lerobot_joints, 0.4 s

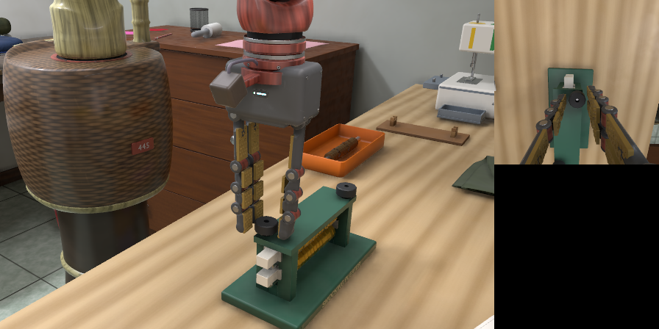R joints 18 45 20 58 0 56 -117, 748 -228 115, -1 0 -100, -99 -17 1, 35. Torso joints 250. Camera 1055 -620 383, -61 70 -38, 75 66 1
{"j1.pos": 17.6, "j2.pos": 45.4, "j3.pos": 20.3, "j4.pos": 58.0, "j5.pos": -0.3, "j6.pos": 56.1, "j7.pos": -117.0, "grip.pos": 27, "t1.pos": 250.4}

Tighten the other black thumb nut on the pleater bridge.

{"j1.pos": 17.7, "j2.pos": 45.4, "j3.pos": 20.3, "j4.pos": 58.0, "j5.pos": 0.1, "j6.pos": 56.2, "j7.pos": -163.2, "grip.pos": 16, "t1.pos": 250.4}
